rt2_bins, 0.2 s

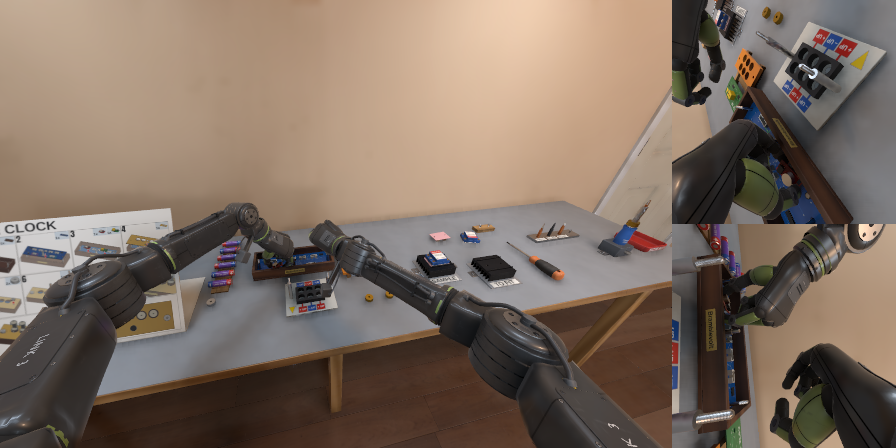R 690 176 905, 77 7 -63, 24 89 39, 4, tips 17 33 106, 18 61 108, 7 44 74, -10 40 66, -22 39 59. L 639 320 833, 22 31 -92, -35 91 22, 16, tips 15 -24 124, 15 -67 125, 7 -43 66, -10 -41 58, -22 -40 53. Base. Camera 112 22 1335, 83 18 -52, 21 -98 0

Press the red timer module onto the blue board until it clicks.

0 128 128 128 128 128 128 244 128 128 128 128 128 128 128 128 128 128 128 128 128 128 128 128 128 128 128 128 128 213 128 128 128 128 128 128 128 128 128 128 128 128 128 128 128 128 128 128
